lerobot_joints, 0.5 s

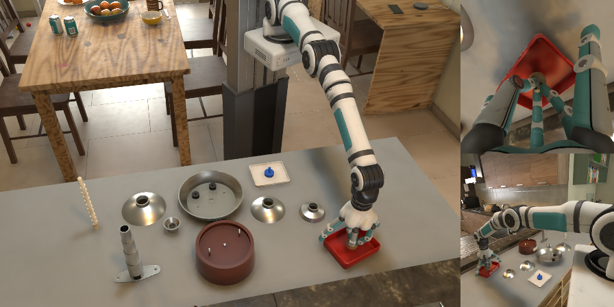R joints 17 85 33 0 58 -1, 778 -220 47, 7 -2 -100, 96 -28 7, 5, tips 0 -11 146, 100 -32 140, 7 8 147, -6 9 147, -89 -29 145. Torso joints 839. Base. Camera 1250 -933 1096, -64 38 -67, 51 86 0
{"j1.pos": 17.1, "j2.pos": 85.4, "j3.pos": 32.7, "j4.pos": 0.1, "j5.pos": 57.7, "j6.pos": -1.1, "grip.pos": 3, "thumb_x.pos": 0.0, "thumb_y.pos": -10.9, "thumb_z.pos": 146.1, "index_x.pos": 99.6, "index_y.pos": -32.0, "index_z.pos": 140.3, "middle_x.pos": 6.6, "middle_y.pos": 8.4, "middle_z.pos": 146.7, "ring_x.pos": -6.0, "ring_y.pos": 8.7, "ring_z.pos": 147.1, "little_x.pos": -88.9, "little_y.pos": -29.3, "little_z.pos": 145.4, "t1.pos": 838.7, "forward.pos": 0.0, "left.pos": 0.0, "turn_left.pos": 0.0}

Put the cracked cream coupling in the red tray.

{"j1.pos": 17.2, "j2.pos": 86.8, "j3.pos": 31.5, "j4.pos": 0.2, "j5.pos": 57.4, "j6.pos": -1.1, "grip.pos": 0, "thumb_x.pos": 0.0, "thumb_y.pos": -6.1, "thumb_z.pos": 143.3, "index_x.pos": 99.7, "index_y.pos": -32.3, "index_z.pos": 140.5, "middle_x.pos": 3.6, "middle_y.pos": 4.0, "middle_z.pos": 143.7, "ring_x.pos": -2.6, "ring_y.pos": 4.6, "ring_z.pos": 144.5, "little_x.pos": -88.7, "little_y.pos": -29.4, "little_z.pos": 145.4, "t1.pos": 838.7, "forward.pos": 0.0, "left.pos": 0.0, "turn_left.pos": 0.0}
